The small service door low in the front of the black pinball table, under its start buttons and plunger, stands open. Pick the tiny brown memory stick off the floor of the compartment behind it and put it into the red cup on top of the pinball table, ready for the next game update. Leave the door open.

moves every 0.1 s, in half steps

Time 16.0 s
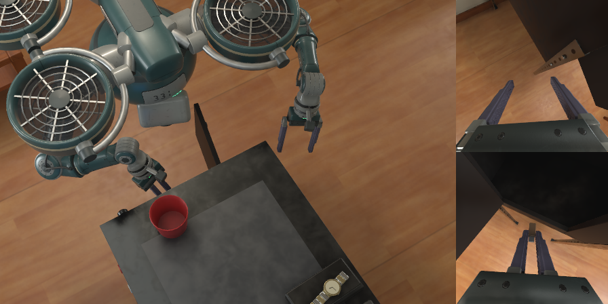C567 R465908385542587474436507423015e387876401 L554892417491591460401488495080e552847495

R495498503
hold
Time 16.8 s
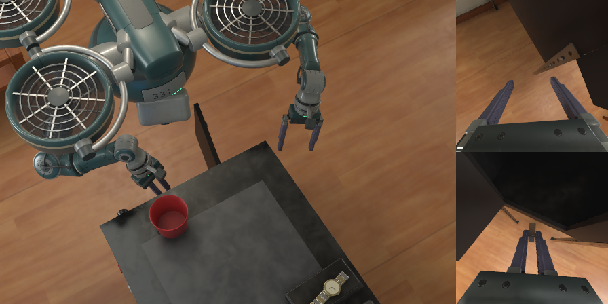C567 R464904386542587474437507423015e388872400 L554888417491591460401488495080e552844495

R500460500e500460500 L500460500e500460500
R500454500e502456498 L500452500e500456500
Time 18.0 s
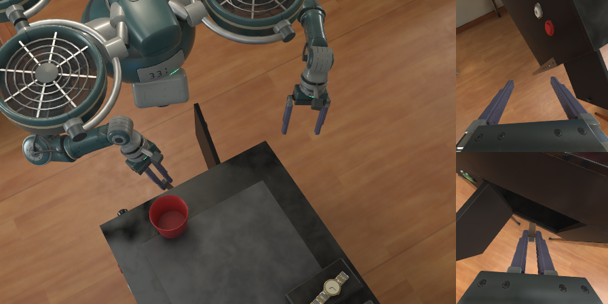C567 R464878386542587474437507423015e388846399 L554862417491591460401488495080e552818494

R500456500e502456500 L500456500e500456500
R500456500e502456500 L500456500e500456500
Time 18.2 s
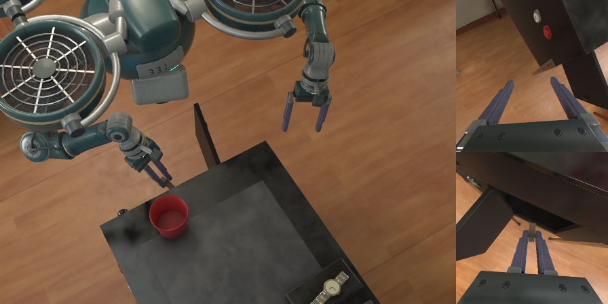C567 R464872386541587474437507423015e388842400 L554856417491591460401488495080e552814494

R500458500e500456500 L500456500e500456500
R500460500e500458500 L500458500e500458500
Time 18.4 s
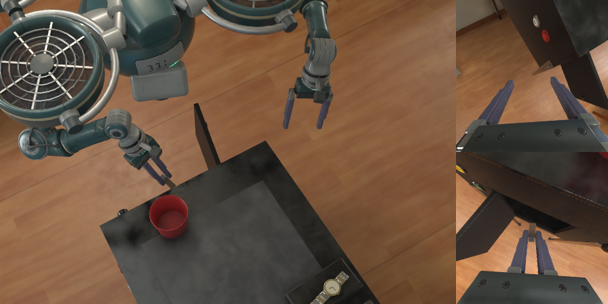C567 R465869386542587474437507423015e388838400 L554853417491591460401488495080e552809494

R500460500e500458500 L500460500e500460500
R500458500e502458500 L500460500e500458500
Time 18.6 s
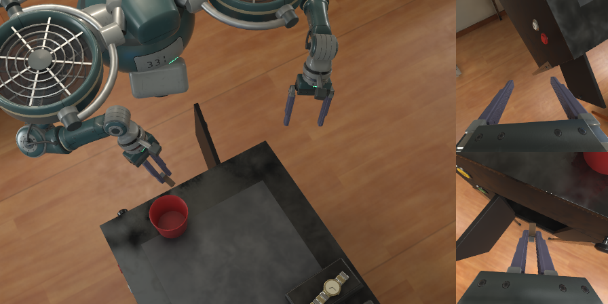C567 R464864386541587474437507423015e388834400 L554848417491591461401488495080e552805494

R500458500e502458500 L500458500e500458500
R500458500e500458500 L500458500e500458500
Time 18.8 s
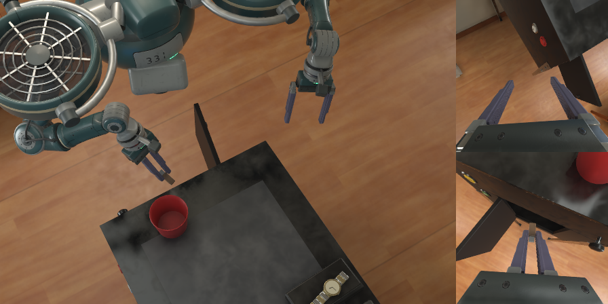C567 R464860386541587474437507423015e388829400 L554843417491591460401488495080e552801494

R500456500e502456500 L500456500e500458500
R500456500e500456500 L500458500e500456500
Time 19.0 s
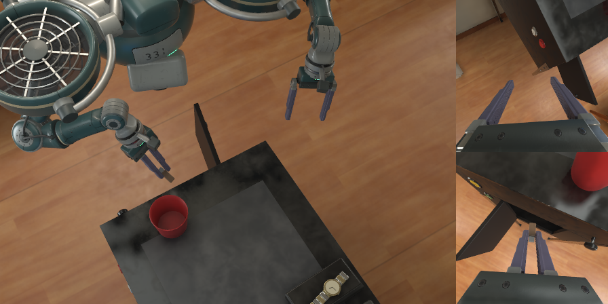C567 R464855386541587474437507423015e388825400 L554839417491591460401488495080e552797494

R500456500e502456500 L500456500e500456500
R500458500e500456500 L500456500e500458500
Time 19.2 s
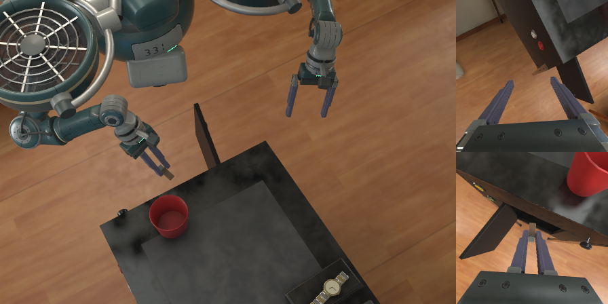C567 R464851386541587474437507423015e388821400 L554835417491591460401488495080e552792494

R500456500e500456500 L500456500e500456500
R500458500e500456500 L500458500e500456500
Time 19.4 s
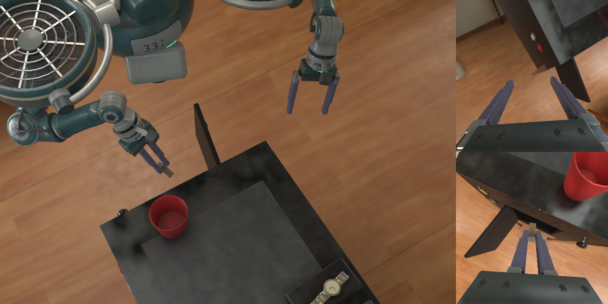C567 R465848386542587474437507423015e388816400 L554831417491591460401488495080e552788494

R500458500e500456500 L500458500e500456500
R500458500e500456500 L500458500e500458500
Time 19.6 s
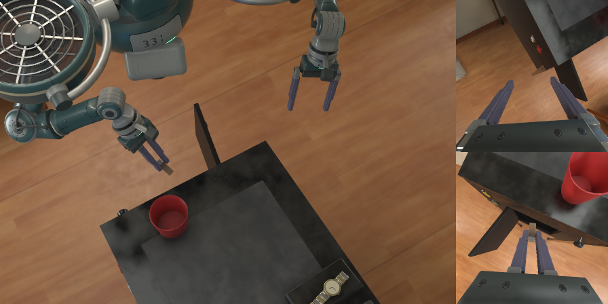C567 R465842386541587474437507423015e388812400 L554826417491591461401488495080e552784494

R500456498e502456500 L500456500e500456500
R500458498e500458500 L500458500e500456500
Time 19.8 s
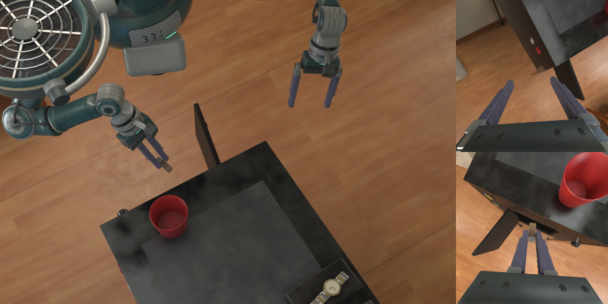C567 R465838386541587474437507423015e388808399 L554822417491591461401488495080e552779494

R500458500e502458500 L500458500e500458500
R500460502e500458502 L500460500e500460500
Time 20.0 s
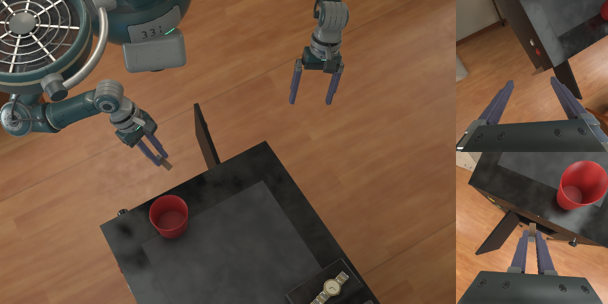C567 R465834386541587474437507423015e388803399 L554817417491591460401488495080e552775494

R500466500e497458504 L500466500e500460502
R500476500e497466506 L500476500e500466502
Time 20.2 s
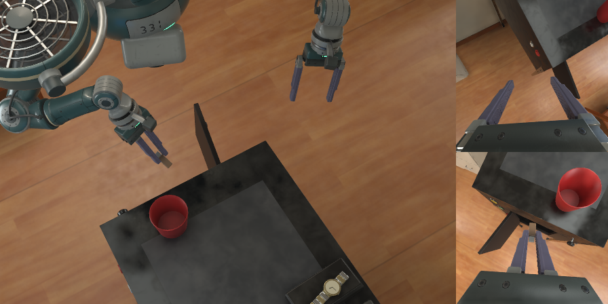C567 R465831386542587474437507423015e388799400 L554815417491591460401488495080e552771494

R500486500e497478504 L500486500e500478502
Re500492500
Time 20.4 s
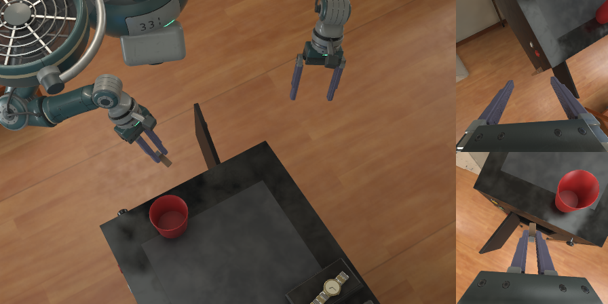C567 R465830386541587474437507423015e388797400 L554813417491591461401488495080e552768495

R500496500
hold
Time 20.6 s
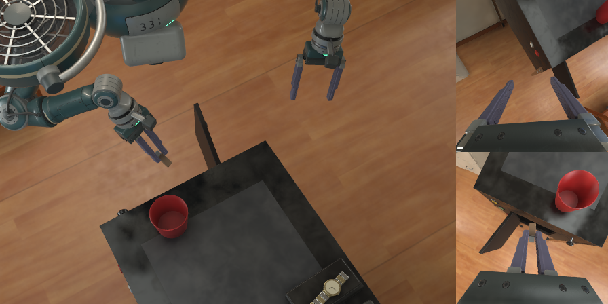C567 R465829386542587474437507423015e388797400 L554813417491591461401488495080e552768495

hold
hold
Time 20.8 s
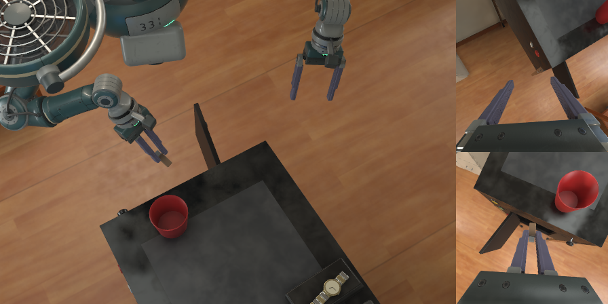C567 R465829386542587474437507423015e388797400 L554813417491591460401488495080e552768495

R500488486502502502500 L500498500
R503476468503506507500
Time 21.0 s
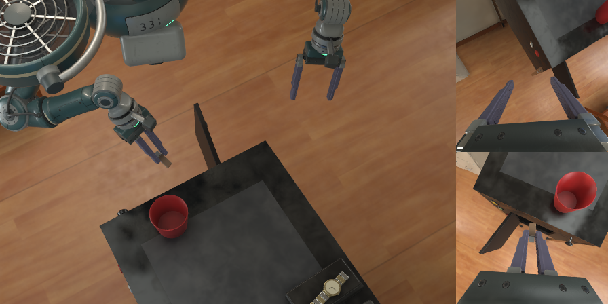C567 R465828384540588474436507424015e388796400 L554813417491591461401488495080e552768495

R506460448505512509500
R508450434504516511500e549466455
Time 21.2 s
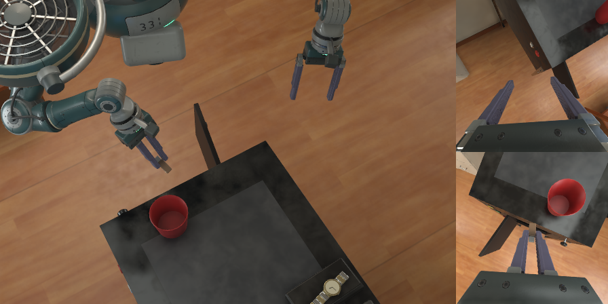C567 R465824378536590474432506427015e392795396 L554813417491591460401488495080e552768495

R508446420504518513500e547442442
R509450412506520513500e547434444
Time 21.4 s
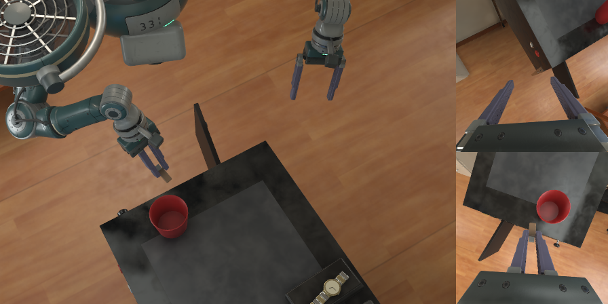C567 R466820372532591474429505430015e397789391 L554813417491591460401488495080e552768495

R509466412506520513500e547448459
R510482421504518511500
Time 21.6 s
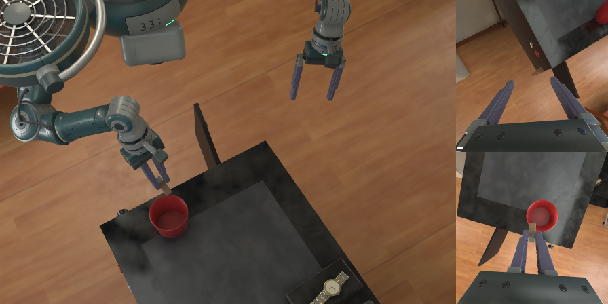C567 R467816361524594475423503437015e402784386 L554813417491591460401488495080e552768495

R507498438502514510500
R505506456501510506500
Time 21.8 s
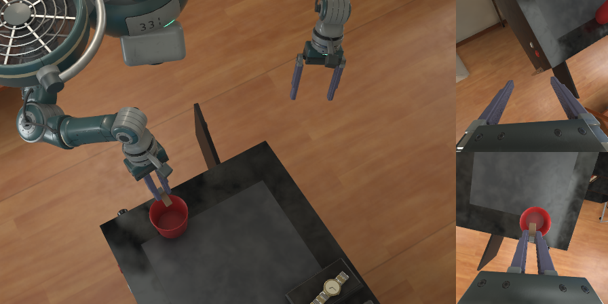C567 R468816356520595475420501440015e406781384 L554813417491591460401488495080e552768495

R504508474501506504500
R502506484
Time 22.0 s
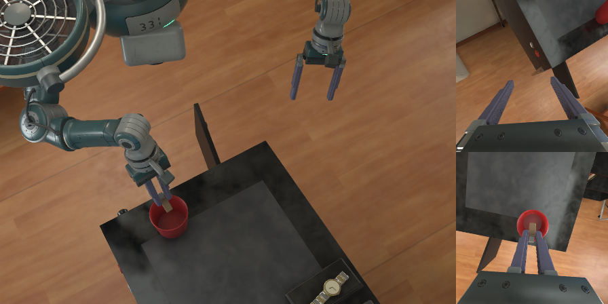C567 R468816354519595475419500442015e408780384 L554813417491591460401488495080e552768495

hold
hold
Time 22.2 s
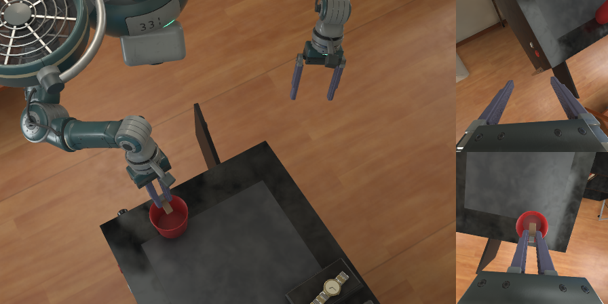C567 R468816353518595475419500442015e408780384 L554813417491591460401488495080e552768495

hold
R501516496
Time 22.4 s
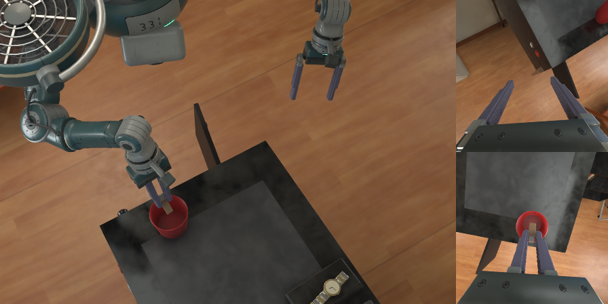C567 R468817353518595475419500442015e408780384 L554813417491591460401488495080e552768495

R503534494
R507550491
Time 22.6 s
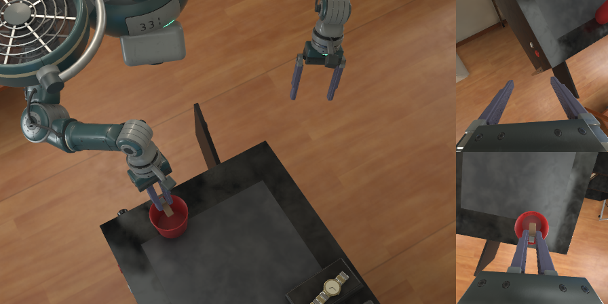C567 R469821352518595475419500442015e408781384 L554813417491591460401488495080e552768495

R510560489
R508564487
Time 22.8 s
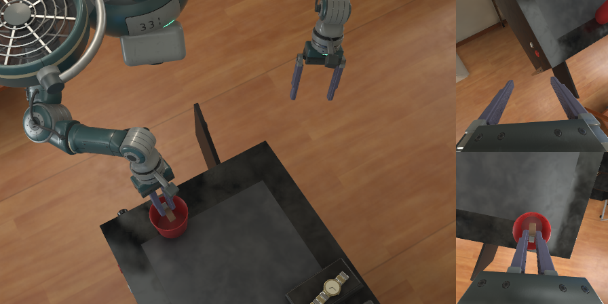C567 R470827351518595475419500442015e409783385 L554813417491591460401488495080e552768495

R507562491500500500500
R505550491
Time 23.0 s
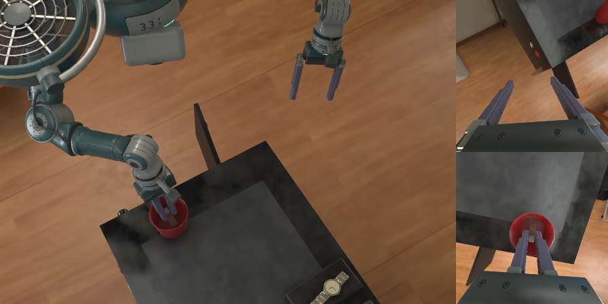C567 R470833350518595475419500442015e409785386 L554813417491591460401488495080e552768495

R505538493
R503524494
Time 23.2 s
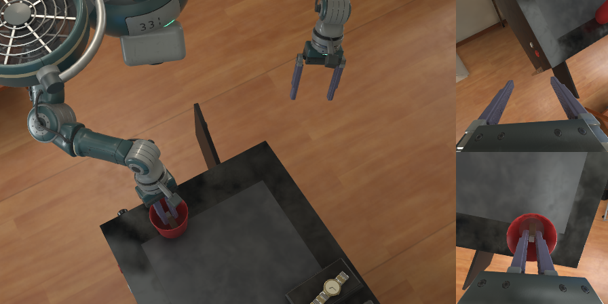C567 R471837349518595475419500442015e410786387 L554813417491591460401488495080e552768495

R502514498
R500506500
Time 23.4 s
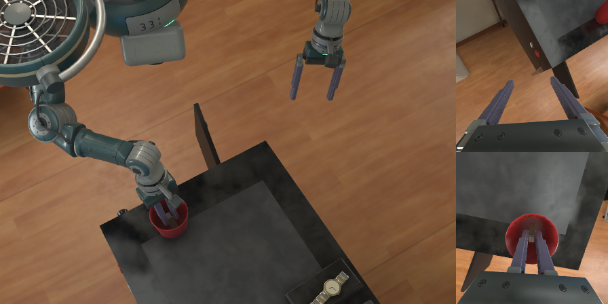C567 R471838349518595475419500442015e410786388 L554813417491591460401488495080e552768495

R500502500
hold
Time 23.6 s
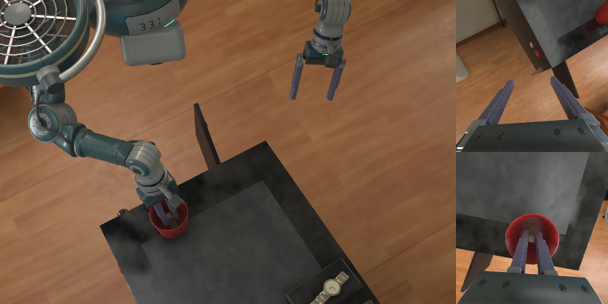C567 R471838349518595475419500442015e410787388 L554813417491591460401488495080e552768495

hold
R500500500500500500511
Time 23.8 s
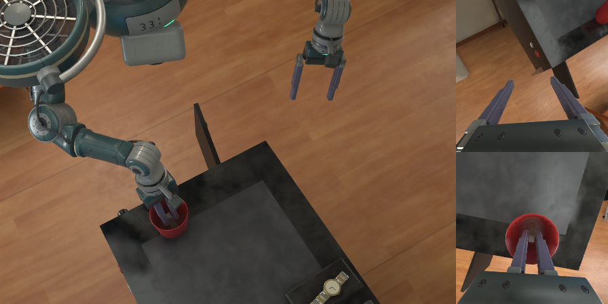C567 R471838349518595475419500442015e410787388 L554813417491591460401488495080e552768495

hold
hold
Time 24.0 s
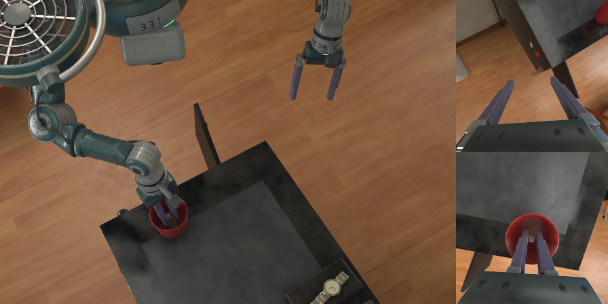C567 R471838349518595475419500442020e410787388 L554813417491591460401488495080e552768495

hold
hold
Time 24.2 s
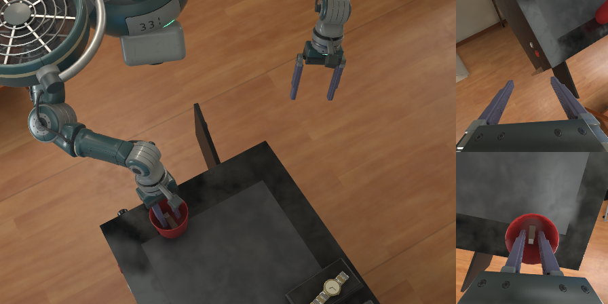C567 R471838349518595475419500442026e410787388 L554813417491591460401488495080e552768495

hold
R500490502
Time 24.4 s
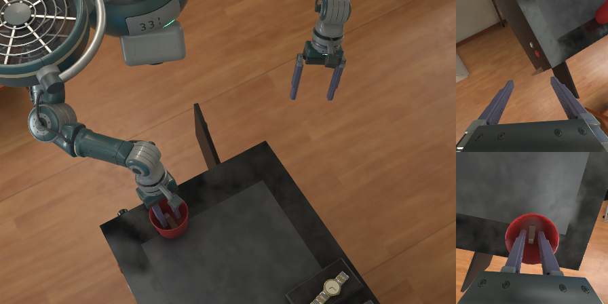C567 R471838349518595475419500442026e410787388 L554813417491591460401488495080e552768495

R497474504
R493450507500500500540
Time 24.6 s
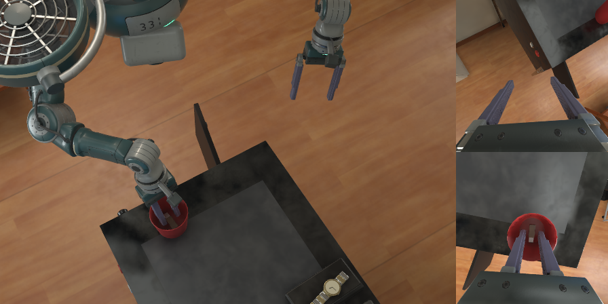C567 R471836349518595475419500442026e410786387 L554813417491591460401488495080e552768495

R490430513500500500540
R490418515500500500540
